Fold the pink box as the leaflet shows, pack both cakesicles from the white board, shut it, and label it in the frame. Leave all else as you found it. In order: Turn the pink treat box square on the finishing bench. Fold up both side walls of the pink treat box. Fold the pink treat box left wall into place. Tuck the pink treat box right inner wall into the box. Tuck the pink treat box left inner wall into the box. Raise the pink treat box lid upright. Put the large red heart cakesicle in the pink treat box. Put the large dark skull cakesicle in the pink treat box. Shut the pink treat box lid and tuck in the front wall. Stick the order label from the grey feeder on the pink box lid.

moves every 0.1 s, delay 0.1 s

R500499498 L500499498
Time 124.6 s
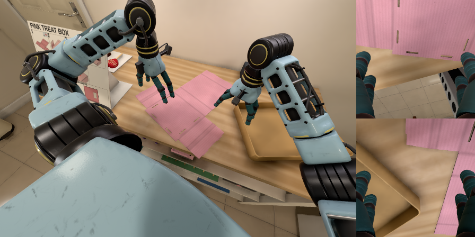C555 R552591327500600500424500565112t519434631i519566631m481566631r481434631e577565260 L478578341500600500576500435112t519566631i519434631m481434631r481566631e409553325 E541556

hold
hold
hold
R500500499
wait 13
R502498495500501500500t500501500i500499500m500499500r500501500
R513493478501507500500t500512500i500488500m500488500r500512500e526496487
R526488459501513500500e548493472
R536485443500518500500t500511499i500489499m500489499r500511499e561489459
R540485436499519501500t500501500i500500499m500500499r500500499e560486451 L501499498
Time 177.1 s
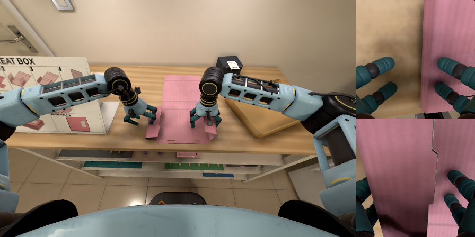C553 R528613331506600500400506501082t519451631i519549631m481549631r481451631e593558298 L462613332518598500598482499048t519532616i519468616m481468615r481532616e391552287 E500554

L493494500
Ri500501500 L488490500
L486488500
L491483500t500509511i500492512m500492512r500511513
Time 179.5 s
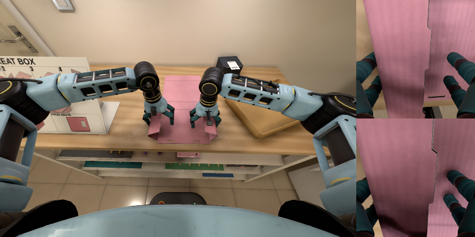C553 R528613331506600500400506501081t519451631i519548631m481548631r481451631e594558298 L482609332509600500600491499083t519548631i519449631m481449631r481549632e408549299 E500554

Ri500501500 L521492499i500503501m500503500
Rm500501500 L518495499
Li500504501
L493501499m500504500
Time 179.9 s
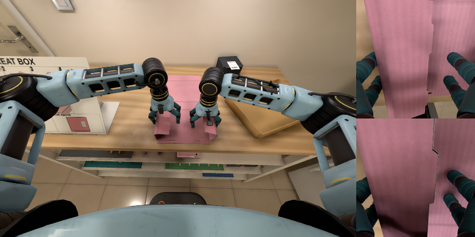C553 R528613331506600500400506501081t519451631i519549631m481549631r481451631e593558298 L487606331509600500600491499083t519548631i519449631m481449631r481549632e412548302 E500554

L467505500500500498500i500505500
L457499500500500497500i500505500m500504500
Ri500499500m500499500 L464484500500500496500i500504500
L480468499500500495500i500501500m500500501
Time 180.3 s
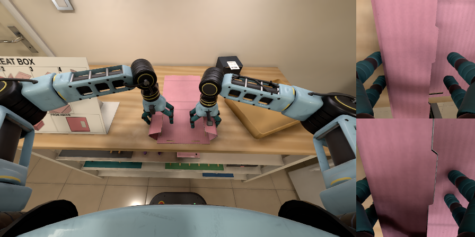C553 R528613331506600500400506501081t519451631i519549631m481549631r481451631e594558298 L476604331513599500599487499078t519548631i519454631m481453631r481549632e403549296 E500554

L490459500500500495500i500498500m500499500e486485490
L492466500500500495500t500492494i500510488m500512488r500491493e488488491
L489484500499500494500t500487487i500513485m500513486r500489489e486495489
L486500500499500494500t500490489i500506491m500506491r500485485
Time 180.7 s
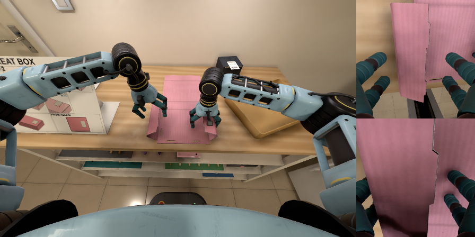C553 R527613331506600500400506501082t519451631i519549631m481549631r481451631e593558298 L473595332518598500598482499062t519540625i519462623m481462623r481542627e397545292 E500554

L484509500499500494500t500495492i500505493m500505493r500494492
L483512499500500495500t500496495i500504496m500504496r500495494
L483512499500500494500t500496499i500507498m500507498r500496500
L486510499t500499499i500500499m500500499r500499499
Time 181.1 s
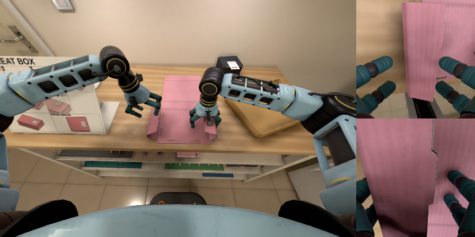C553 R528613331506600500400506501081t519451631i519549631m481549631r481451631e593558298 L468598332525597500597475499049t519533617i519468617m481468617r481533618e392547287 E500554

L492506500500500497500t500495499i500506498m500506498r500493498
Lt500501500i500498500m500498500r500502500
Lt500500499i500499499m500499499r500501498
Ri500499501 Lr500502499
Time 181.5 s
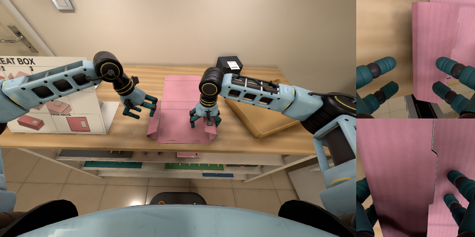C553 R528613331506600500400506501081t519451631i519549631m481549631r481451631e593558298 L466600332528596500596472499048t519532616i519468616m481468616r481532616e390548285 E500554

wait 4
Rm500500501
hold
hold
L501506500500500498500
L501512500500500496500
L506520499500500495500
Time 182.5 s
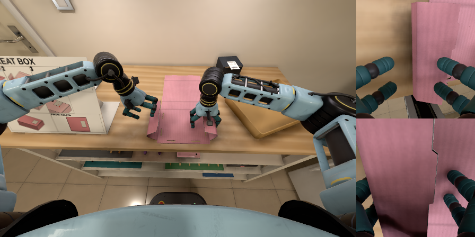C553 R528613331506600500400506501081t519451631i519549631m481549631r481451631e593558298 L466601332529596500596471499048t519532616i519468616m481468616r481532616e389549285 E500554

L511524499500500495500
L515527499500500496500
L516526499
L515522499
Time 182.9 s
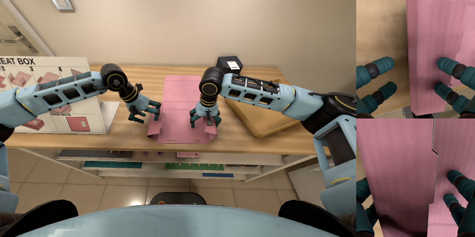C553 R528613331506600500400506501081t519451631i519549631m481548632r481451631e594558298 L470610332534594499594466499048t519532616i519468616m481468616r481532616e391553286 E500554

L513517499
Rm500500499 L508510499
hold
hold
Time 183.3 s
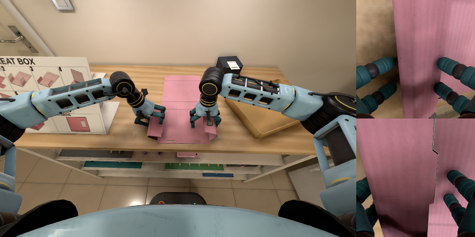C553 R528613331506600500400506501081t519451631i519549631m481548631r481451631e593558298 L474614332534594500594466499048t519532615i519468616m481468616r481532616e393555288 E500554

Ri500499500
hold
Lt500501500
L502501499500500502500i500505496m500505496
Rm500500501 L504502499500500506500
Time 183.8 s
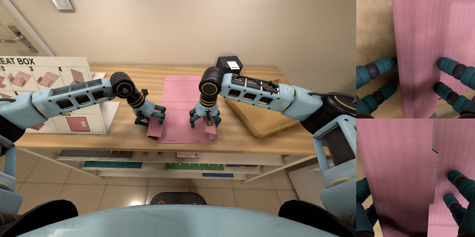C553 R528613331506600500400506501081t519451631i519549631m481548631r481451631e593558298 L474614332534594500594466499047t519532615i519469615m481469615r481532616e393555288 E500554

L507503500500500509500i500504496m500505496
L508503500500500511500t500496499i500504500m500504500r500494499
L508502500501500513500r500494498
L507502499501500514500t500495497i500504499m500504499r500493496
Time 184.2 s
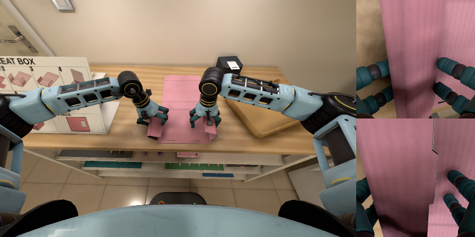C553 R528613331506600500400506501081t519451631i519549631m481549631r481451631e593558298 L476615332523597499597477499039t519529615i519474612m481474613r481528615e398554293 E500554

L506502499501500515500r500496498
L506501500500500515500t500497498i500503498r500497498
L506501500500500514500t500497498i500504498m500503498r500496497
Rm500501501 L506501499500500514500t500497498i500504498m500504498r500495497
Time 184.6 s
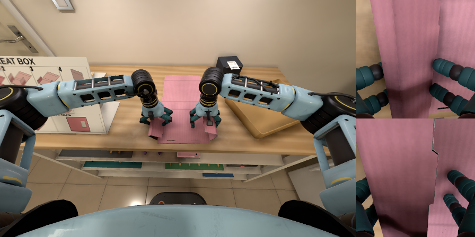C553 R528613331506600500400506501081t519451631i519549631m481548631r481451631e593558298 L477616332506600499600494499033t519525612i519476611m481476611r481525612e406552298 E500554

L505502499501500514500t500497498i500505497m500505497r500494497
Ri500499501m500501500 L505502499501500514500t500495495i500507494m500507494r500493494
Rm500501500 L504502499501500511500t500492495i500510494m500510494r500490494
L504502499500500507500i500510495m500510495
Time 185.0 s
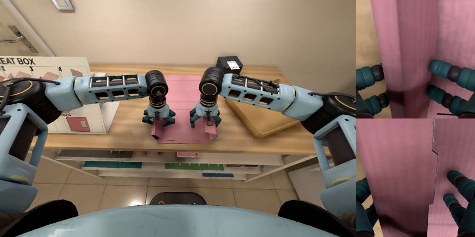C553 R528613331506600500400506501081t519451631i519549631m481548631r481451631e593558298 L478617332489599500599511499021t519518607i519482607m481482607r481518607e414551302 E500554

L504502499500500504500t500495498i500509496r500492496
L504503499i500508496m500508496
Lt500497498i500508496r500494496
L503503499500501499500t500497498m500508495r500494496
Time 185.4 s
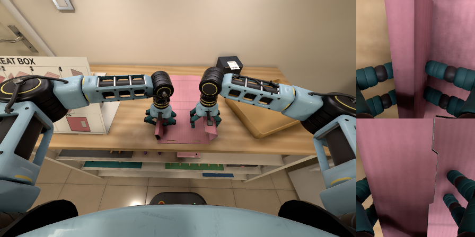C553 R528613331506600500400506501081t519451631i519548631m481548631r481451631e594558298 L479617332487599500599513500017t519517607i519483607m481483607r481516606e416551303 E500554

Rm500502500 L502502499500501497500i500508496r500493497
L501502499500500495500t500496498i500508496m500508496r500493497
L501502499500500495500t500496497i500508495m500508496r500493496
L501502499500500495500r500493495
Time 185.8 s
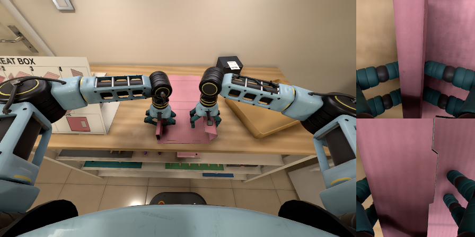C553 R528613331506600500400506501081t519451631i519548631m481548631r481451631e594558298 L479617332491600500600509500012t519515606i519486605m481486605r481514606e414551302 E500554

Ri500501500 L501501499500501496500t500494496i500510496m500509496r500490494
Lm500510496
Lt500493496r500489493
Li500510495r500488492
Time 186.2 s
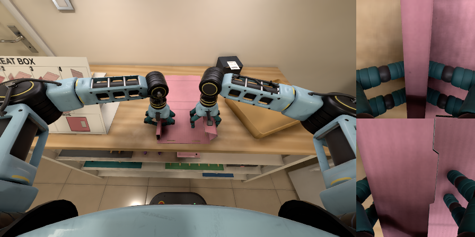C553 R528613331506600500400506501081t519451631i519549631m481548631r481451631e594558298 L479617332494600501600506499010t519514606i519487605m481487605r481514607e412552302 E500554

Rm500502499 Lt500493495i500511494m500510495
Lm500511494r500487491
R501502499500500500500 Lt500492494i500512493r500487490
R507493499500500505500m500500501
R513482499501500510500m500499501 Lm500512493r500486489
R514468499501500513500 Lt500491493i500513492r500485488
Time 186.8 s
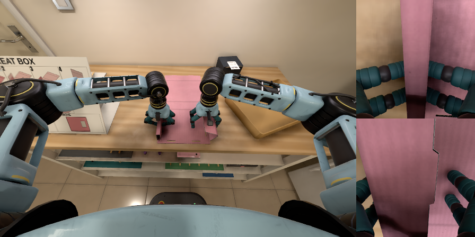C553 R529612331503600500400503501082t519451631i519549631m481550631r481451631e597558296 L479617331494600500600506499010t519514606i519487605m481488605r481514607e412551301 E500554

R511461499500500513500m500499500
R508457499500500512500e518485487
R506459499500500511500t500505499i500495500m500495500r500506498
R507473499500500509500t500511490i500489489m500488488r500513487
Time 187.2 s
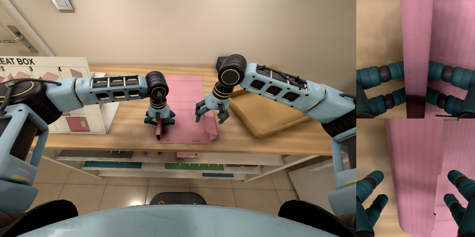C553 R532599331488599501401488501081t519451631i519549631m481549631r481452631e604553290 L479617331494600500600506499010t519514606i519488605m481488605r481514607e412551301 E500554

R508490499500500507500t500514486i500488488m500488487r500515485
R510503500500500505500t500505491i500494491m500494491r500505491
R510507499500500504500t500505494i500495493m500495493r500505494
R510508499500500504500t500500499i500498500m500498500r500501500
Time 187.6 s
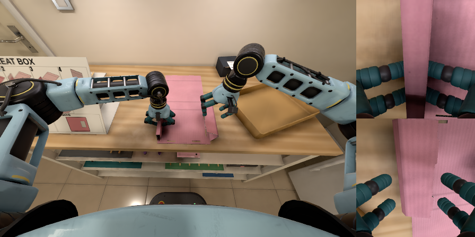C553 R535596331479598501402479501057t519464619i519538621m481537620r481465619e608553286 L479617331494600500600506499010t519514606i519488606m481488605r481514607e412551301 E500554

R510508499500500504500t500507498i500489497m500489497r500511497
R510508499500500504500t500502499i500496499m500497499r500503499
R509509499500500504500t500507497i500490496m500490496r500510496
R505510499500500504500t500500499i500502499m500502499r500499499
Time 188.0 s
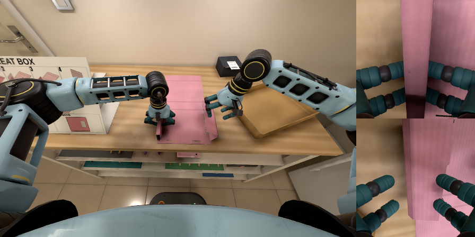C553 R538599331474597501403474501044t519470616i519530618m481529618r481472616e612555283 L479617331494600500600506499010t519514606i519488606m481488605r481514607e412551301 E500554

R501512499500500504500t500504498i500495498m500495498r500505497
R498515499500500503500t500497500i500504498m500504499r500494500
R496518499500500503500
R495522499500500504500i500504499r500494501
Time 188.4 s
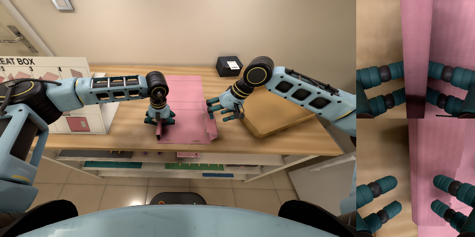C553 R538603331470596500404470501043t519470615i519529616m481529616r481472615e613557281 L479617332494600500600506499010t519514606i519488606m481488605r481514607e412551301 E500554

R494524500500500504500
R494525500500500503500m500502500 Lt500491492i500513493r500485487
R494523499m500501500
R495516499
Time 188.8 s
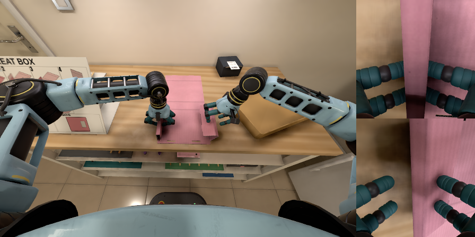C553 R536611331466594500406466501047t519468616i519532615m481532616r481468615e612560280 L479617332494600500600506499010t519514606i519488606m481488605r481514607e412552301 E500554

R497509499
R499503499
hold
hold
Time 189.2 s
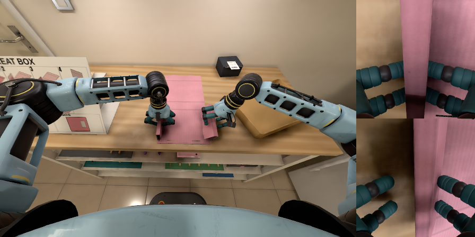C553 R536614331466594500406466501047t519468616i519532615m481532616r481468615e612561281 L479617332494600500600506499010t519514606i519488606m481488605r481514607e412552301 E500554

hold
R498501499500500497500t500505496r500505496
R495503499500500493500
R494504498500500489500t500504496r500504496
